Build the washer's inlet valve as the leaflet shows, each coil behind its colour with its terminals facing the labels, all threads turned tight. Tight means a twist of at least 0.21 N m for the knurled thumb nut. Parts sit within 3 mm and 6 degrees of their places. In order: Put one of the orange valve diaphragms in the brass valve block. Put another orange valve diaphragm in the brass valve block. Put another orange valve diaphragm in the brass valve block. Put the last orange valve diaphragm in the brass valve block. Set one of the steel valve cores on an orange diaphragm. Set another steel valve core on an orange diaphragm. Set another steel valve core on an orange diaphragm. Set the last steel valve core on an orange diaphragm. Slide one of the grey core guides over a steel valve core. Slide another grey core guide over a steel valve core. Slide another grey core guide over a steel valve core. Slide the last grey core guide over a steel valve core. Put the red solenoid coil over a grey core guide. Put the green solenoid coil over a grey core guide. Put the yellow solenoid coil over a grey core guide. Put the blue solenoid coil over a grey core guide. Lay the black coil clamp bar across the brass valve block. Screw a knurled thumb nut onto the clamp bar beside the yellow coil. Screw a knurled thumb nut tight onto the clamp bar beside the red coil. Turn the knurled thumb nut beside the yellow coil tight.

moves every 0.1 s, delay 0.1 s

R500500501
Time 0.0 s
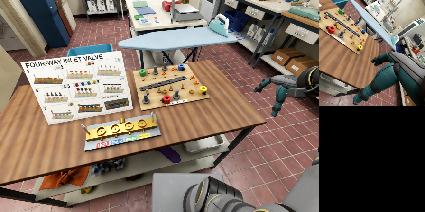C549 R579577321500600500501500600080t513490603i520589604m505590605e529550241

hold
Ri501500500
Rm501500500
R501500501i502500500m502500500
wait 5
R500497501
R500490501e500491500
R500481501e500482500
R501473501e500474500
R501472501e500471500
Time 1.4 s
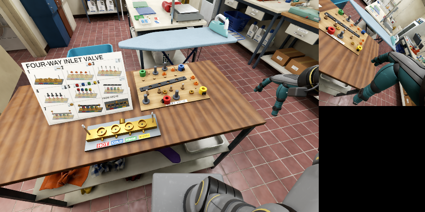C549 R579576321500600500501500600080t513490603i520589604m505590605e529550241

R501477501e500475500
hold
hold
hold
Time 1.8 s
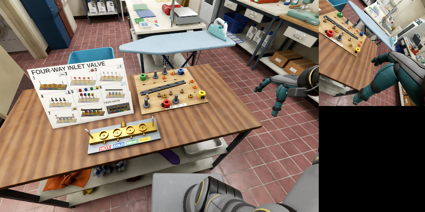C549 R579577321500600500501500600080t513490603i520589604m505590605e529550241

hold
hold
B503495506
B511485518
B521472534
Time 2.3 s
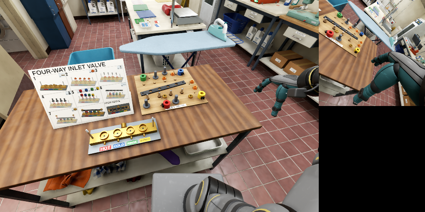C549 R579577321500600500501500600080t513490603i520589604m505590605e530550241

B529461547
B534454555
B535453557
B532458552
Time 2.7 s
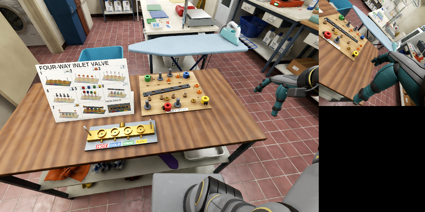C549 R579577321500600500501500600080t513490603i520589604m505590605e530550241

B524467542
B515479526
hold
hold
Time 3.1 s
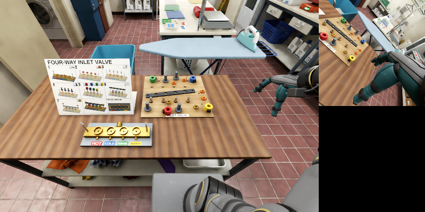C549 R579577321500600500501500600080t513490603i520589604m505590605e528550240

hold
hold
hold
hold
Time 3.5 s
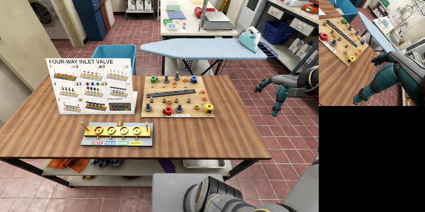C549 R579577321500600500501500600080t513490603i520589604m505590605e529550241

hold
R494500508t500504501i500493501m500496500
R487502517500501500500t500509501i500487501m500490500
R476513531500503500500t500511501i500486501m500488500
R467526542501504500500t500513500i500489500m500488500
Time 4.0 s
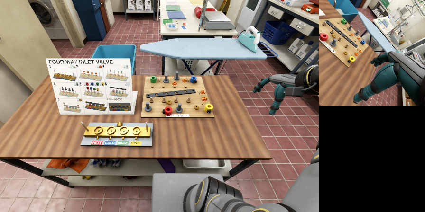C549 R578577323500600500502500600078t513493604i520582605m505586605e529550241

R459538550501505500500t500511500i500489500m500488500
R455545554501505500500t500512500i500489500m500488500
R454548556501505500500t500506500i500496500m500489500
R453550557501505500500t500505500i500496500m500495500
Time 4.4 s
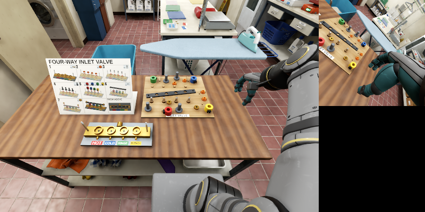C549 R567586336500600501506499600049t513507605i520568606m505571605e529550243

R453550557501505500500t500504500m500496500
R453551556501506500500
R454552555502506500500i500498500
R454553555502506500500t501512498i500493499m500493498
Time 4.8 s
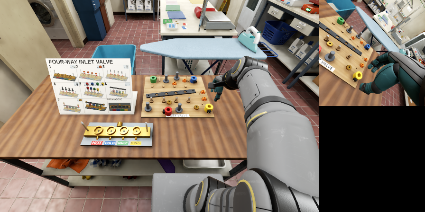C549 R553601353501600501512499599038t513513605i520564606m505564605e531548252

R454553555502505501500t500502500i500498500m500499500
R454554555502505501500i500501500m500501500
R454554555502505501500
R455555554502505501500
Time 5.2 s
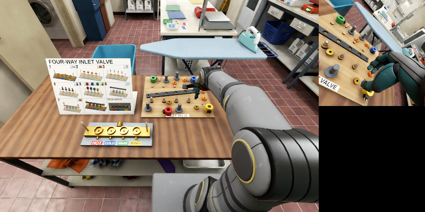C549 R540617370501600501518499598031t513518604i520561605m505562605e536547268

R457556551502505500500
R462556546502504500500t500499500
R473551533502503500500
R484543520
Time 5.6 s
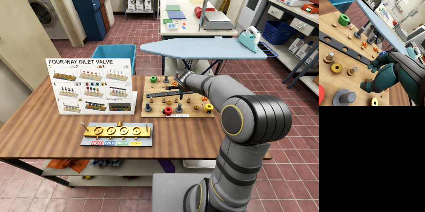C549 R527634385500600502524498597035t513516605i520563605m505563605e540554289

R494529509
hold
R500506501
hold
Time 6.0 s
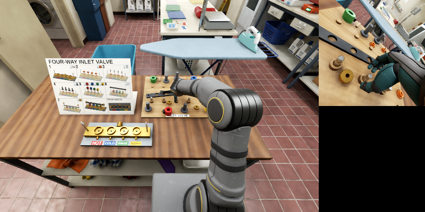C549 R523645390500600503525497597035t513515605i520563605m505563605e537559298

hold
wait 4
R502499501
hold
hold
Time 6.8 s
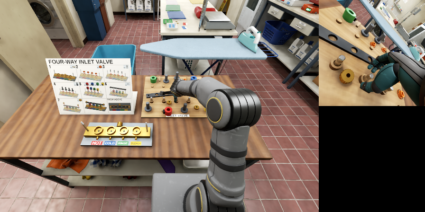C549 R522645390501600503525497597035t513515605i520563605m505563605e537559298

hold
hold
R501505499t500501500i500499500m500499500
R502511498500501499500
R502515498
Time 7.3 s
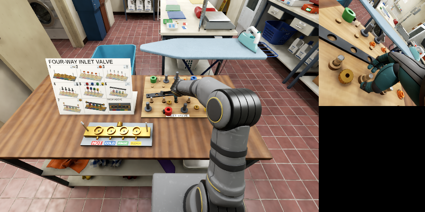C549 R523646390501600503525496597035t513515605i520563605m505563605e537559298

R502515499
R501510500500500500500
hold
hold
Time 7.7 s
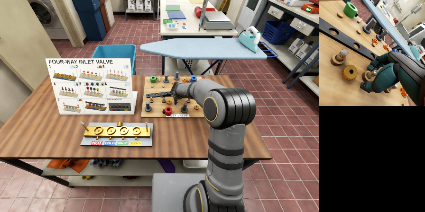C549 R523650390501600503526496597034t513516605i520562605m505562605e536560299

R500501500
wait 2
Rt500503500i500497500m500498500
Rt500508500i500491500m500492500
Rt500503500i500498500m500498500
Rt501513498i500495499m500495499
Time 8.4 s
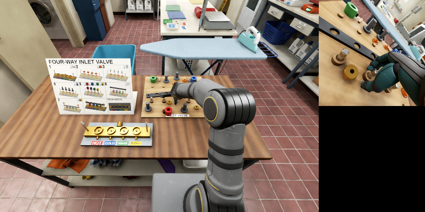C549 R523650390501600503525497597027t512519605i520558606m505558605e536560300

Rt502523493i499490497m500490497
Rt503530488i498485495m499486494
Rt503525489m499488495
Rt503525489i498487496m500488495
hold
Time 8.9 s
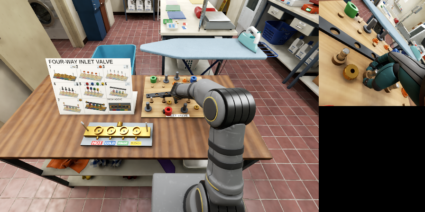C549 R523650390501600503525497597015t513526603i520554605m505555604e536560300

hold
R501500500
R501500495
R501500490
R501500485
R501500480
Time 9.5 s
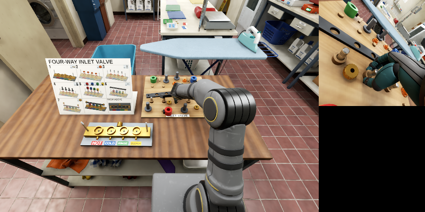C549 R523650389501600504525496597015t513527603i520555605m506556605e535559299

R501500478t502522491i498484494m499485494
R501500480
R500500485
hold
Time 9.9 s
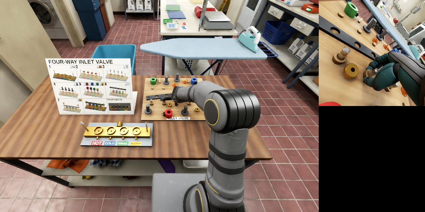C549 R523650384501600504525496597015t513528603i521555605m506556605e534557295

hold
hold
hold
hold
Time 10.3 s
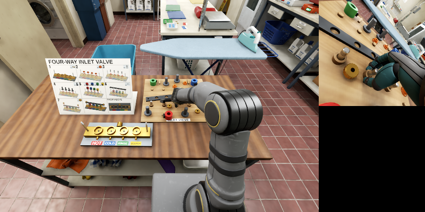C549 R523650382501600504525496597015t513527603i521555605m506556605e534556294

Rt502518494i497489497m499489496
R501499499t501506498i499496499m500496499
Rt500499500i500501500m500501500
R501499499i501501500m500502500
Rt500499500i500502500m500502500
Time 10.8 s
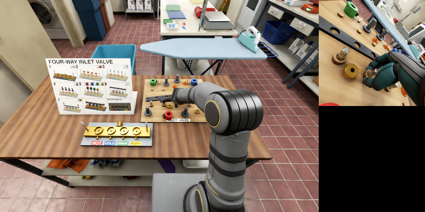C549 R523650381501600503525496597018t513526604i521556605m506557605e534556294

R501497500t500498500i500502500m500502500
R501487501t500493500i500505500m500505500
R501474504501502501500t500488501i499510500m500510500
R501461520503511505500i499508500m500507500
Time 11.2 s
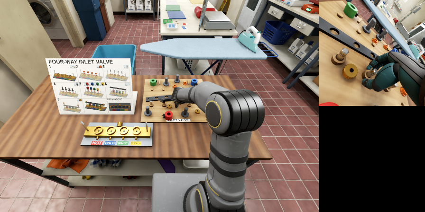C549 R523649381501600503526496597026t513522604i521560605m506561605e534556293

R502457539506521510500i499504500
R502469561509531514500
R503487577512536515500
R503504584514538514500
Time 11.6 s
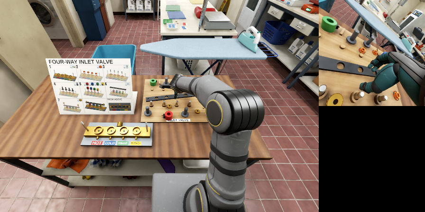C549 R523637394493599510546494589040t513513605i520566605m506567605e535556295

R502514584516537513500
R501520568514531509500
R500522549512522506500
R500518528508513503500
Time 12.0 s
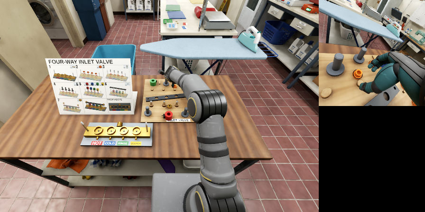C549 R524641418487595527576492565040t513513605i520566605m506567605e530572312

hold
hold
hold
hold
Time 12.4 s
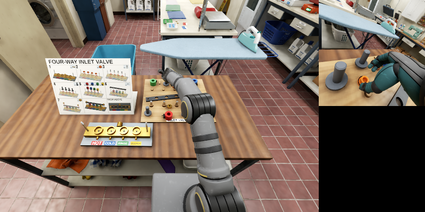C549 R524644423488594533581490558040t513513605i520566605m506567605e527581317

hold
R500506501t500507500i500494500m500494500
R500511501t500513500i500488500m500489500
R500515501i500488500m500488500
R501515501t500505500i500494500m500493500
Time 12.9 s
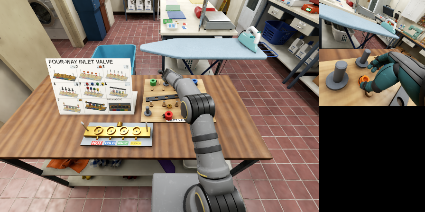C549 R524646423488593534581490558031t513518605i520561606m506562605e526582317

R501510500500501500500t500504500i500496500m500495500
Rt500503499i499497499m499498499
R501502500t500509497i499494498m499496498
Rt501515495i499492498m499494498
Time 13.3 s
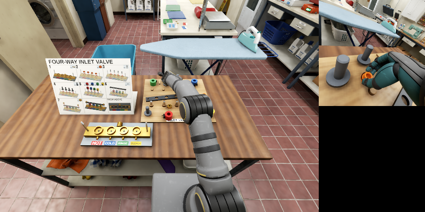C549 R524649424488593534581489557016t513525605i520553606m506554605e526583318

Rt501516495i499492498m500494498
Rm500494498
Rm500493498
R500499500
R499488498500499500500t502515495m500494498e505493497
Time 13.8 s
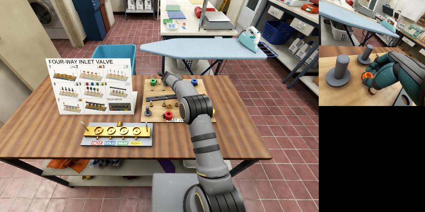C549 R524649424488593534581489557014t513526604i520552605m505553604e526584318

R495475495500496500500t501514496i499494498m500495498
R481463482499487500500t501509497i499496499m500496499
R465456468499477500500t500504499i500501501m500496499
R451454456498469499500
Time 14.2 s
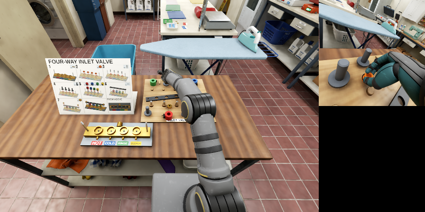C549 R522644422487593533579490560011t513528604i520548604m506555605e527580316

R444454449498464499500t500503499i500501500m500494498
R440455446498462498500m500496498
R438456445498461498500t499502499i500501500
R438457445498461498500t499503499i500502500m499495498
